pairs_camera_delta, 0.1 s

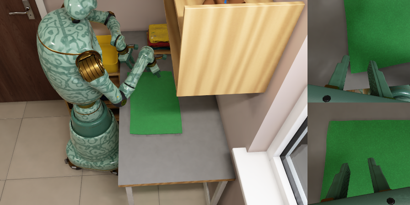R 23 -179 1784, 31 41 86, 39 77 -51, 33. L -138 -239 1837, 34 56 75, -27 83 -50, 33. Base. Camera 2193, 0 -62 -78

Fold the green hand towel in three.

R: position x=+3 y=-3 z=+5 rotation rx=-0.5 ry=+0.2 rz=+1.1 grip=+9 | L: position x=-1 y=+1 z=+3 rotation rx=-0.5 ry=-1.0 rz=-0.5 grip=+9 | base forward=+0 left=+0 turn_left=+0.0
